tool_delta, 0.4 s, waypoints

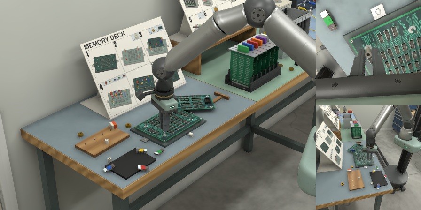R 6 953 1568, 0 100 1, -46 0 89, 12. Base. Camera 1004, -1 48 88, 100 2 0

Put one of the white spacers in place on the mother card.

R501500510500500500489 B500500500
